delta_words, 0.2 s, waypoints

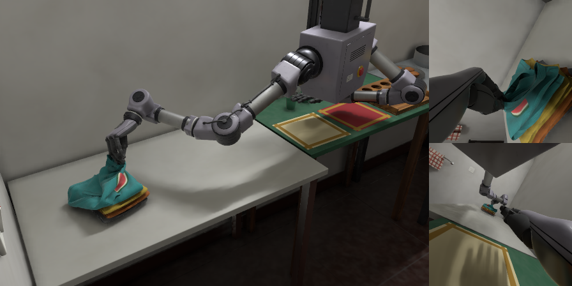R 412 841 1621, -47 80 -38, -76 -58 -29, 29, tips 55 104 74, 30 143 97, 5 154 102, -20 144 98, -44 122 85. L -335 756 1134, 14 83 -54, 82 20 53, 0, tips 13 -43 125, 21 -52 126, 5 -46 125, -11 -47 122, -28 -48 109. Base. Camera 1703, -1 52 85, 100 2 0

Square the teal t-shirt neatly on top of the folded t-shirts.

R right 0 close 1i500500500m500500500r500499500l500500500 L right 9 down 5 away 1 tipaway 1 ccw 3 tipleft 1 open 1t508460476i498526487m500511494r500499500l500500500 B500500500
